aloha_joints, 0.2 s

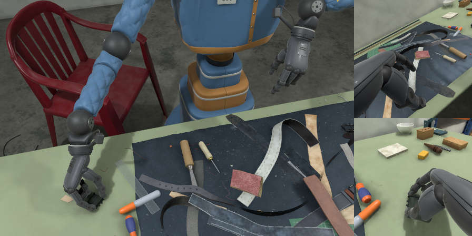R joints 35 37 2 51 40 -43 40, 635 -580 16, 43 40 -81, 57 -81 -10, 15, tips 15 23 124, 25 65 125, 6 44 69, -13 41 61. L joints 99 31 -105 121 48 -56 100, 460 1 182, -12 -32 -94, -97 22 4, 45, tips 17 -5 124, 27 -88 125, 6 -44 75, -13 -40 67. Torso joints 333. Camera 1084 -437 813, -65 14 -75, 23 97 -2
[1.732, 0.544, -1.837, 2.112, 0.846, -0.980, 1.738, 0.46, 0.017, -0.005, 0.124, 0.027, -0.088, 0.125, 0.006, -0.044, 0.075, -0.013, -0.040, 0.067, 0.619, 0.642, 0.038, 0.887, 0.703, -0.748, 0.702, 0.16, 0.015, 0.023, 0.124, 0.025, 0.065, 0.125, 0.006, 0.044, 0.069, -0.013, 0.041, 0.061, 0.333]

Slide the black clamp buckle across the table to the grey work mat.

[1.732, 0.544, -1.837, 2.113, 0.845, -0.980, 1.739, 0.47, 0.017, -0.004, 0.123, 0.027, -0.087, 0.125, 0.006, -0.044, 0.076, -0.013, -0.040, 0.067, 0.616, 0.648, 0.041, 0.908, 0.698, -0.763, 0.714, 0.00, 0.019, 0.033, 0.122, 0.024, 0.055, 0.122, 0.006, 0.044, 0.066, -0.013, 0.041, 0.058, 0.333]
